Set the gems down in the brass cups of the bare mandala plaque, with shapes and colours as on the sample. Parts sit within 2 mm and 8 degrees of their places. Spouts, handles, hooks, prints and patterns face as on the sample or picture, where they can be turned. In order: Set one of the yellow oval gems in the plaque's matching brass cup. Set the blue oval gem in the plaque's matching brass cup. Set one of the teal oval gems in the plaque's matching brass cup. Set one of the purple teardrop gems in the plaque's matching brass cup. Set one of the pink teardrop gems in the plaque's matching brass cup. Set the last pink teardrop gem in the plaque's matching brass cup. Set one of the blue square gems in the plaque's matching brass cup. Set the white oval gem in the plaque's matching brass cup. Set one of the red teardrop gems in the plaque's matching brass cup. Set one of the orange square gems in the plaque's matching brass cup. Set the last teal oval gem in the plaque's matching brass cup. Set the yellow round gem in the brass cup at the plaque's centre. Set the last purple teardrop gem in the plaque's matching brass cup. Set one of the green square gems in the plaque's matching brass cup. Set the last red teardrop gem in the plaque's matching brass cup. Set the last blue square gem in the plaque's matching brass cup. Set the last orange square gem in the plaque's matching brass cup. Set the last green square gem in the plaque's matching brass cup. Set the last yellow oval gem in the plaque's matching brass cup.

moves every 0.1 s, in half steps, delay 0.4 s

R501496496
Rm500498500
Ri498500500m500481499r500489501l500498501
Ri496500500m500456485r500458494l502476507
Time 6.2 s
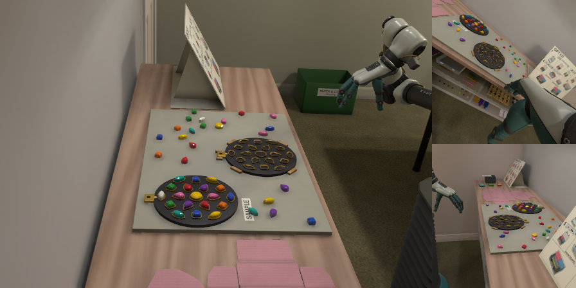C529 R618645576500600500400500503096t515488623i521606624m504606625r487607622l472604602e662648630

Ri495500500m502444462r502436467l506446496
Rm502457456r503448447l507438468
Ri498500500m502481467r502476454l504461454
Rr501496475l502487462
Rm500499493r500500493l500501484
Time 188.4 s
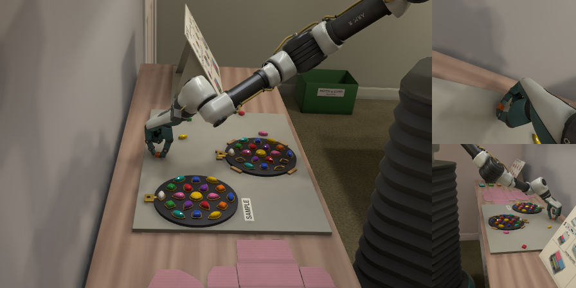C529 R470672540500600500406500534004t515533625i515561626m507544571r490540563l479539556e567600559

R630490495500506500500
R642494495500506498500
R650498496500506498500
R650498496500506498500
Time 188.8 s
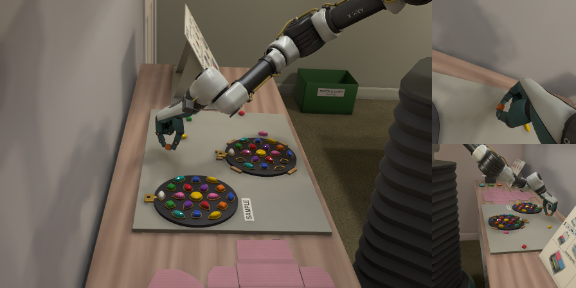C529 R480666540499600500407499536004t515533625i515561626m507544569r490541561l479539555e568593572

R650498496498506498500
R650498494498508498500
R644498495500508498500
R638498494500506498500
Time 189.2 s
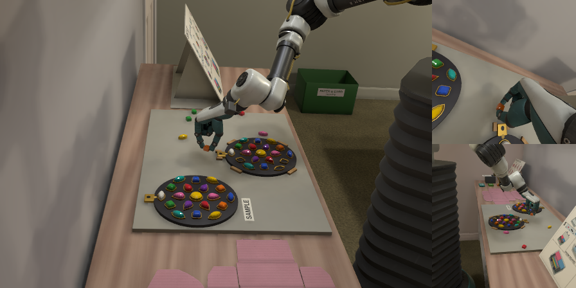C529 R508665539499600500408499539004t515533625i515561626m507544569r490541561l479539555e571577587

R626500495500506500500
R610502495
R588506494500504500500
R557512496
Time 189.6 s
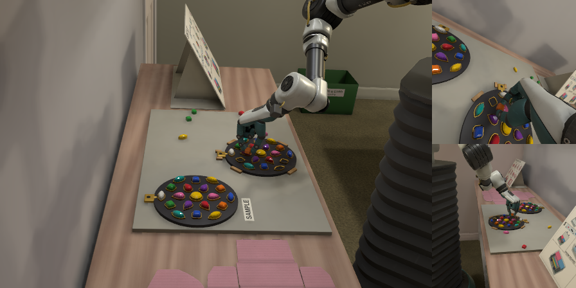C529 R536665539500600500410500544004t515533625i515561626m507544569r490541561l479539555e584580595

R531516496500502498500
R510512497
R503506496
hold
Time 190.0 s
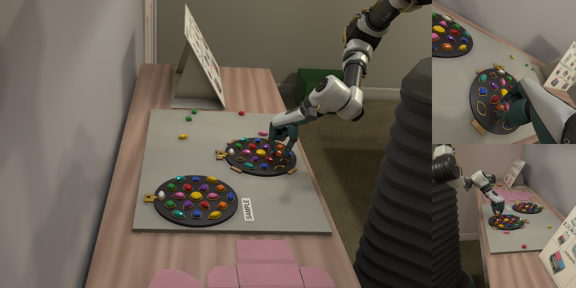C529 R557666538499600500412499547004t515533625i515561626m507544569r490541561l479539555e615595595

R502500498
R502498498
hold
hold
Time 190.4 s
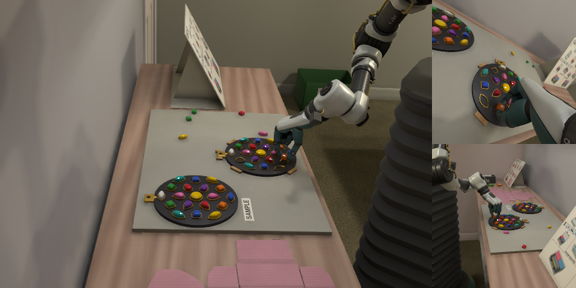C529 R559668538500600500412500547004t515533625i515561626m507544569r490541561l479539555e623598592

hold
hold
hold
R501498496
R499498496
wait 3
R501502496500498500500
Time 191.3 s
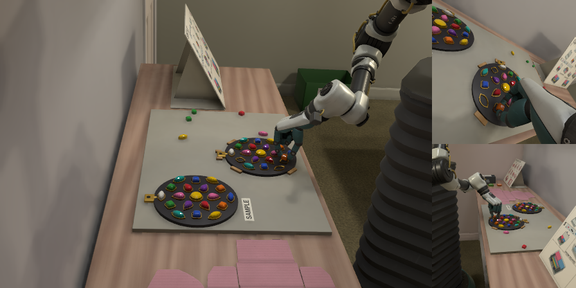C529 R559668538500600500412500547004t515533625i515561626m507544569r490541561l479539555e623598592

R503506496500496500500
R503510496
R501510496
R501506496
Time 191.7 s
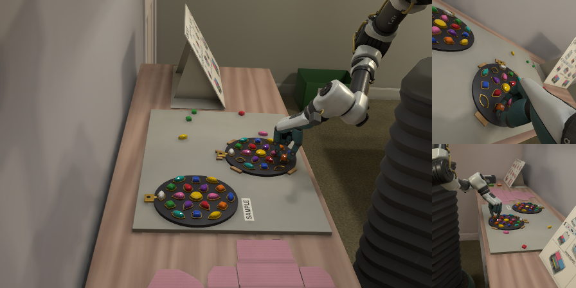C529 R559668538500600500412500547004t515533625i515561626m507544569r490541561l479539555e623599592

R500502498
hold
R500500498
hold
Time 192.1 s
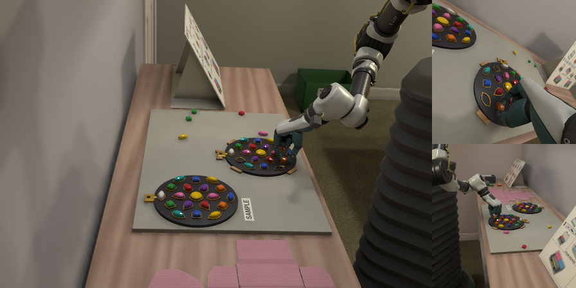C529 R559671538500600500411500545004t515533625i515561626m507544569r490541561l479539555e624599591

hold
Rt500503499i500497499
Rt501500500i500500501
Rt500498500i500502500
Rt500496500i499504500
Rt500494500i500507499m500500502r500500501l500500501
Rt500494500m500499503r500500502l500500502
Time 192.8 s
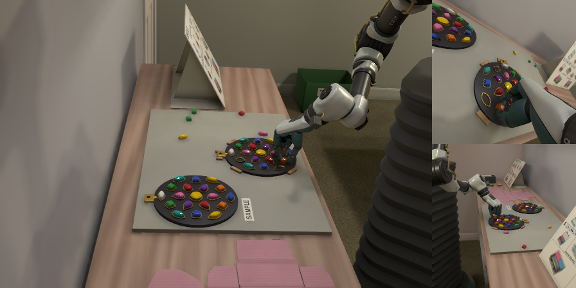C529 R559671538500600500411500545005t515533625i515561626m507544569r490541561l479539555e624599591

Rt500498500i500506499m500499504r500499503
Ri499505499r500499503l500500502
R501492496m499500502r500500502
R501484496i500499500m499501502r500500502l500500502
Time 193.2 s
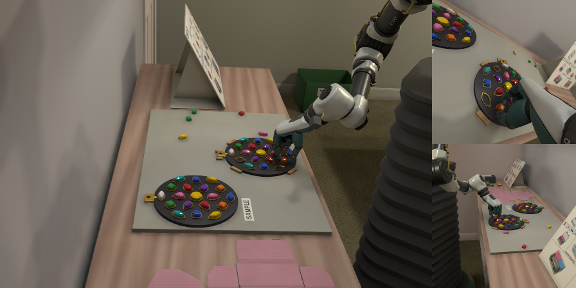C529 R559671538500600500411500545009t515529625i515563626m507544569r490541561l479539556e624599591

R485476492i500497501
R460472484502504500500l501500501
R425474474500512500500t500499500i500499500
R392482465500518500500
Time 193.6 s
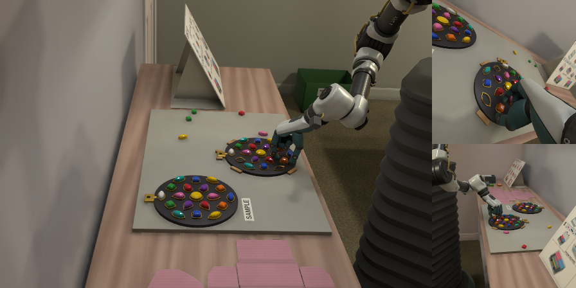C529 R559671538500600500411500546015t515527625i515569625m507543573r490540565l478539558e624599591

R369488468502522500500
R362492477502524500500
R361494497500528500500
R364494518500530500500
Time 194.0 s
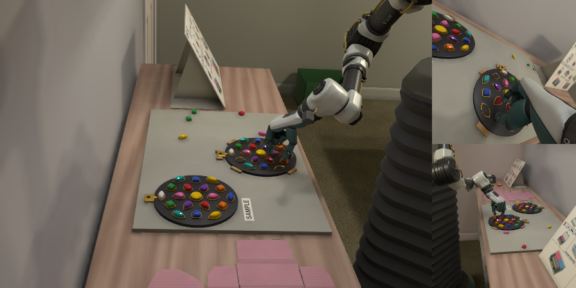C529 R552666536500600500413500548014t515527625i515567626m506544574r490540566l479539559e613599591

R371494545500532502500
R383496571502532502500
R402496596502532502500
R422494615500530500500
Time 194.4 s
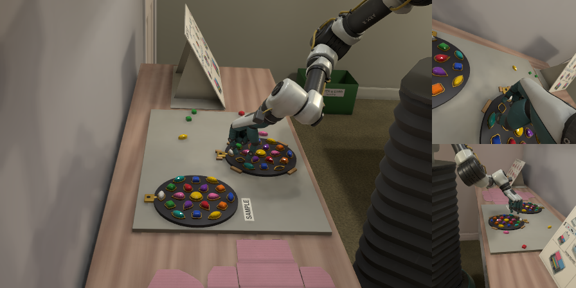C529 R525666532501600500422501562015t515526625i515568625m506544574r490540566l479539559e588598583

R443494627500528500500
R460494634500526500500
R475494638502524502500
R485492639502522502500
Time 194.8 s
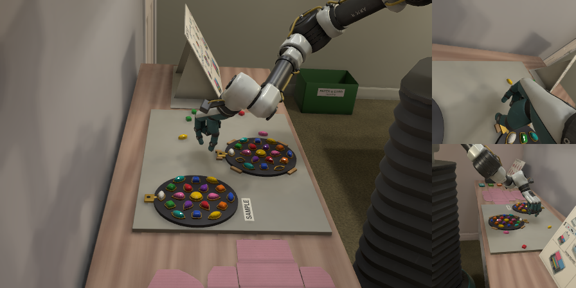C529 R501665545500600500437500578015t515526625i515568625m506544574r490540566l479539559e572590579

R493492630502518500500
R499492611500516500500
R503492581500512500500
R505492555
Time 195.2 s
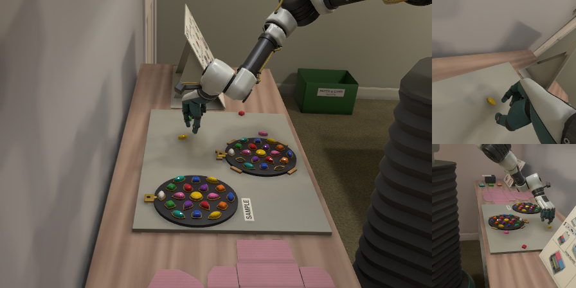C529 R492665571500600500452500588015t515526625i515568625m506544574r490540566l479539559e564571583

R506492531502504500500
R506492515
R507492505
R506492501
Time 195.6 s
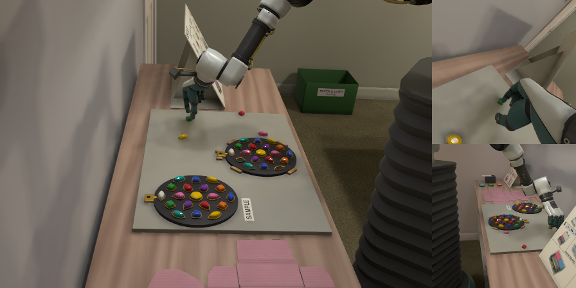C529 R490665594500600499463501593015t515526625i515568625m506544574r490540566l479539559e560561583

R504492499
hold
hold
hold
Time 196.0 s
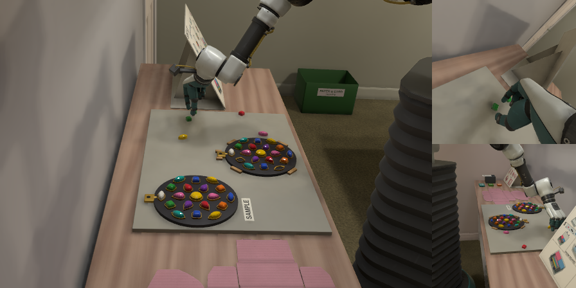C529 R490665599500600500464500593015t515526625i515568625m506544574r490540566l479539559e560561584

hold
R498506502500496500500
R493520505500494500500
R497532504500494500500
R500530500
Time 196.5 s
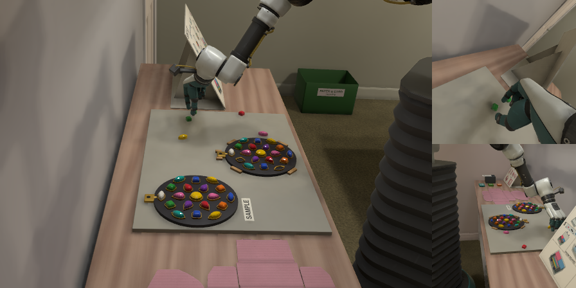C529 R490665599500600500464500593015t515526625i515568625m506544574r490540566l479539559e560561584

R502522498
R503510496500498500500t500506500i500496500
hold
R502496498t500506500
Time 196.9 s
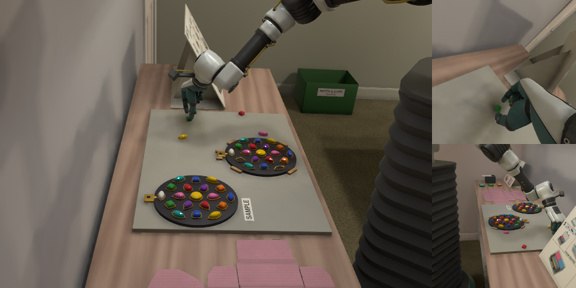C529 R489670600500600500461500592015t515526625i515568625m506544574r490540566l479539559e566572585

Rt500506499i500496500
Rt500506499i500496500
Rt500506499i500496500
Rt500501500
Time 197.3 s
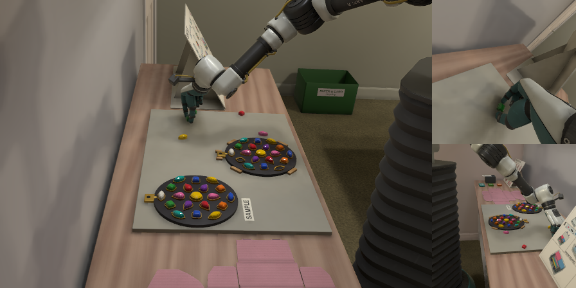C529 R489673600500600500460500592009t515530625i515565625m506544574r490540566l479539559e568579583

Rt500504499i500496499m500500499r500500499l500500499
Rm500500497r500500497l500500498
R504490499t501506499i501495499l500500497
R503480494m500500497r500500497
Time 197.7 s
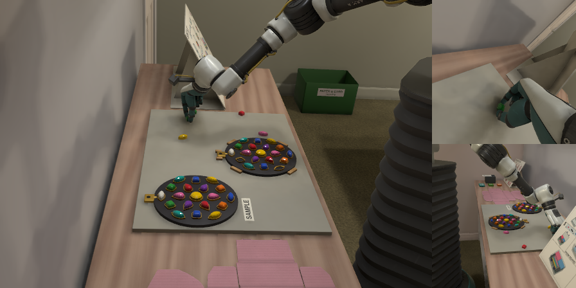C529 R489673600500600500460500592005t515533625i515562626m506544574r490540566l479539559e568580583

R502464482m500500497r500501497l500501498
R506454458
R516460423502496500500
R525472390500494500500t500505498m500500498l500500499
R533484375500494500500
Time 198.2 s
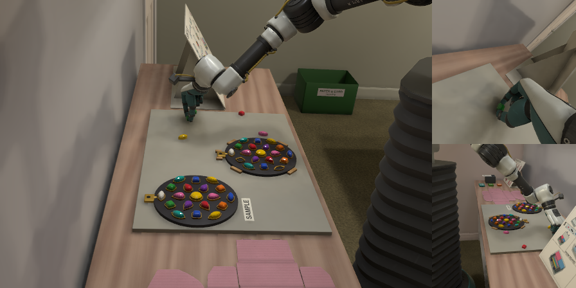C529 R489672600500600500460500592005t515533625i516561626m506544571r490540563l479539557e568577584

R537488372500494498500
R547494377500494498500
R554494380500492500500
R568496386498492500500
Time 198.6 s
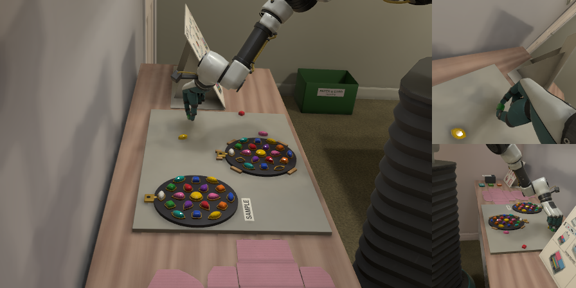C529 R491666587500600500458500591005t515533625i516561626m506544569r490541561l478540555e561564584

R577496393498492500500
R587498405500492500500
R596500414500492500500
R591502436500494500500
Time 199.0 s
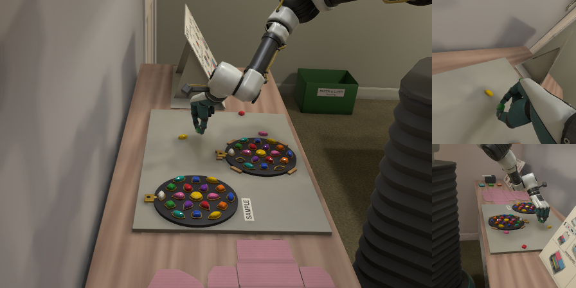C529 R500665562500600501454499589005t515533624i516561626m506544568r490541561l478540555e565574584

R581506456500494498500
R554512475
R530514486
R513512494500498500500
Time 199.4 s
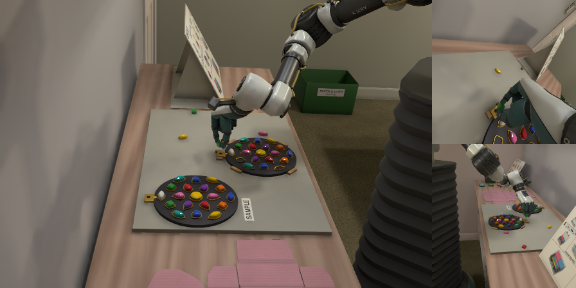C529 R516665543500600500450500586005t515533624i516561626m506544568r490541561l478540555e577591582

R504508499
hold
hold
Rt501505499
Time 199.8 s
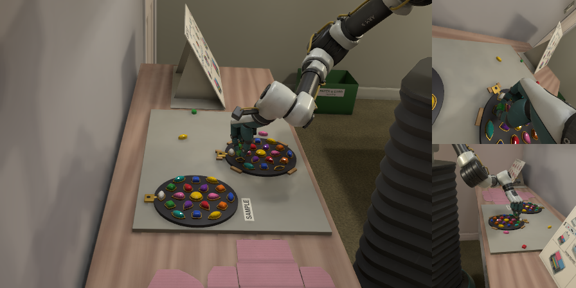C529 R528667537500600500447500585005t515533624i516561626m506544568r490541561l478540555e588602579

hold
hold
R501502496500504500500
R501506494500508500500
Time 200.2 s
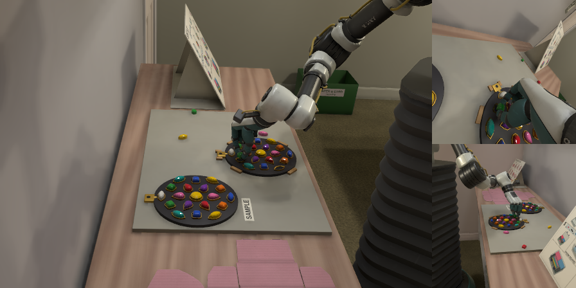C529 R528668537500600500447500585005t515533624i516561626m506544568r490541561l478540555e589603579

R501508494
R501508496
R500506498
R500502498
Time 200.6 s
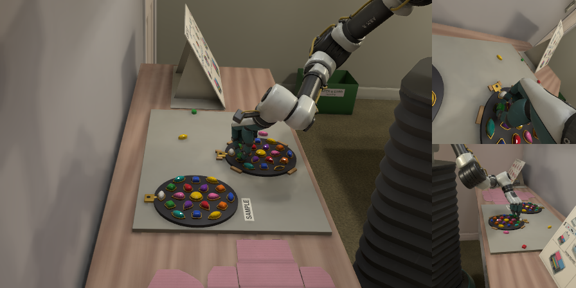C529 R528669537500600500448500585005t515533624i516561626m506544568r490541561l478540555e589603578

R500500498
hold
hold
hold
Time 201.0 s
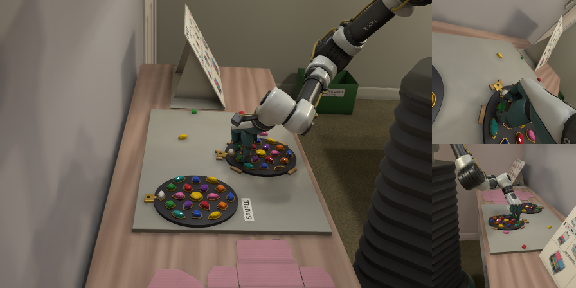C529 R528671536500600500450500586005t515533624i516561626m506544568r490541561l478540555e591606576

Rt501502499i500497499
Rt500499500i500499500
Rt500498500i500502500
Rt500496500i500505500
Rt500495500i500506500m500500502r500500501l500500501
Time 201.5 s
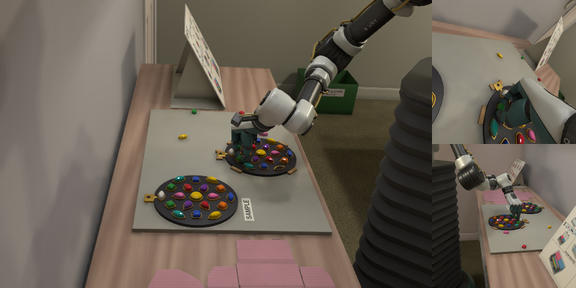C529 R528671537500600500450500586005t515533624i516561626m506544568r490541561l478540555e591606576

Rt500496500i499505500r500500502l500499502
Rt500498500i499501500m500500502r500499503l501499503
Rm500500502r500499503l501499503
R500492498m500500502r500500502
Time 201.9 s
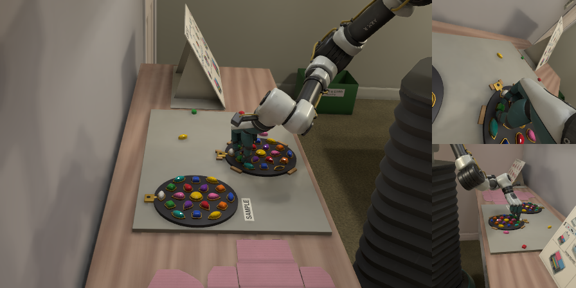C529 R528671537500600500450500586008t515531624i516563626m506544568r490541561l478540555e591606576

R500482498m500500502r500500502l500500502
R489474507500502500500m500500502
R469468524500504500500m500500502
R437474548500506500500m500500502
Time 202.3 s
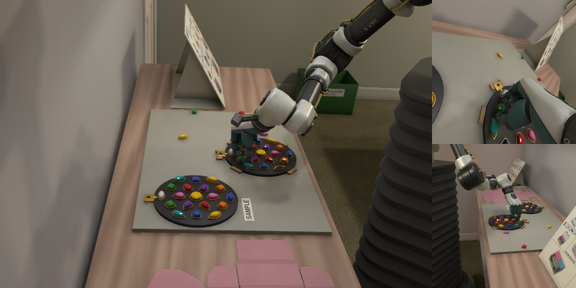C529 R528671537500600500450500586013t515527624i515567626m506544570r490540564l479539558e591606576

R406482570500508500500
R388490584500510500500
R383492587500510500500
R394492581500510500500
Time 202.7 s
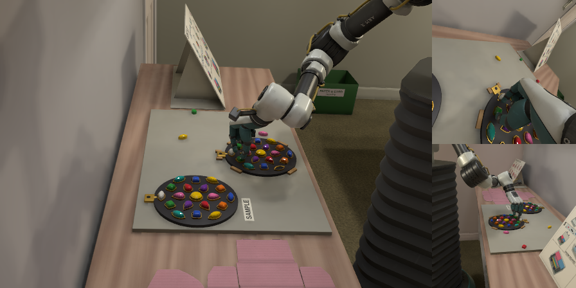C529 R525667539500600500451500587013t515527624i515567626m506544572r490540566l479539559e585600580

R410492569502508500500
R433494551502506500500
R459496533502504500500
R477498519
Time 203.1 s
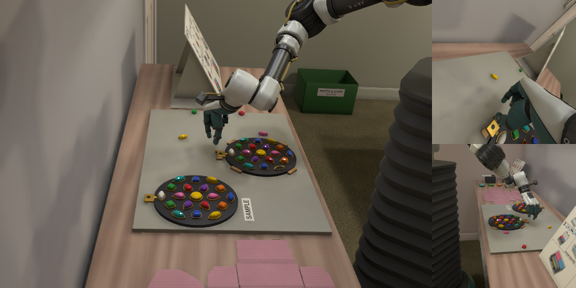C529 R505665554500600500456501590013t515527624i515567626m506544574r490540566l479539560e569581583

R489496509500502502500
R496496503
hold
hold
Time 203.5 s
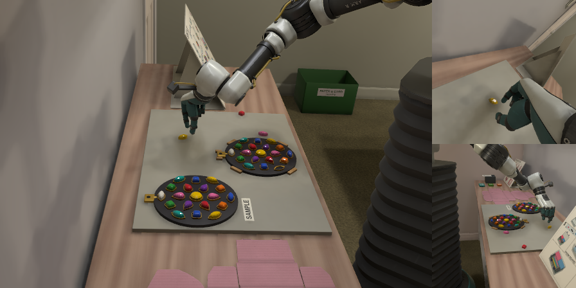C529 R490665566501600500460500592013t515527624i515567626m506544574r490540566l479539560e566582579

hold
hold
hold
R504494499
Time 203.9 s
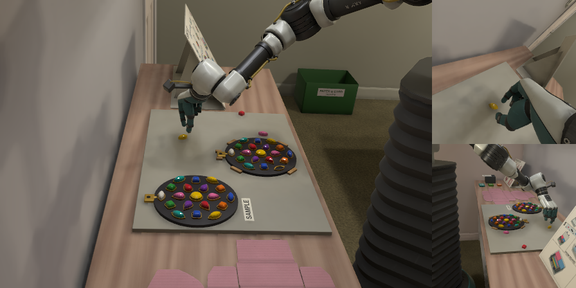C529 R488665567500600500461500592013t515527624i515567626m506544574r490540566l479539560e565583578

hold
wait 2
R496510503500496500500
R489524507502492500500
R491536505502492500500
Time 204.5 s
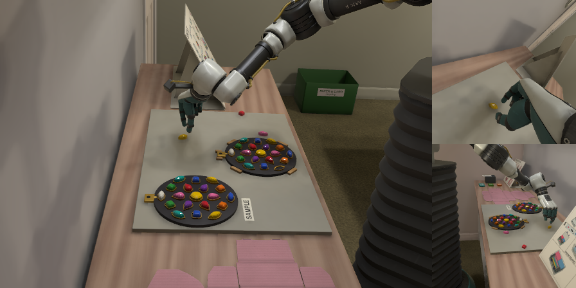C529 R489665567500600500461500592013t515527624i515567626m506544574r490540566l479539560e565582578

R496534501500494500500
R500524498
R500510498t500505500i500494500
R500502498
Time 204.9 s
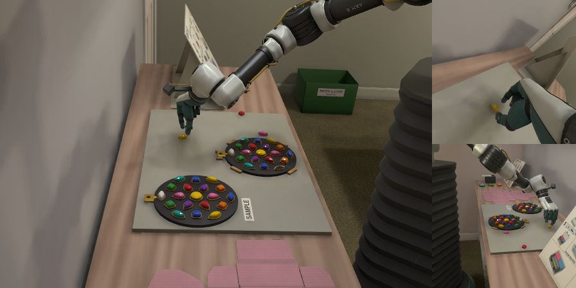C529 R487668568500600500458500591013t515527624i515567626m506544574r490540566l479539560e567586577

Rt500505500i501493500
Rt500504500i501493500
Rt500504500i501492499
Rt500504500i501491499
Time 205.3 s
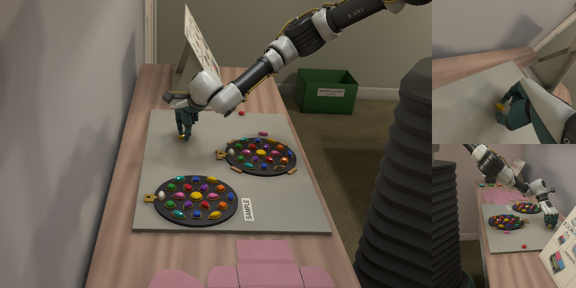C529 R486673568500600500457500590010t515529624i515564626m506544574r490540566l479539560e569592572

Rt500502499i501494498
Rt500505498i501492497m500499498r500500498l500500498
Rt501505498m500500497r500500497
R502488498i501494498l501500497
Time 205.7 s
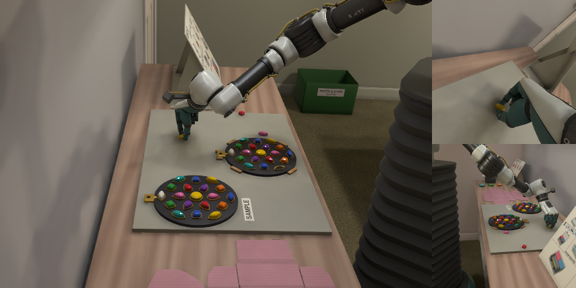C529 R486673568500600500457500590003t515533625i516559627m506544574r490540566l479539560e569593572

R504478497m500500497r500500497
R515462490
R533454480502498500500i501495499m500500497r500501498l500501498
R568462463502496500500
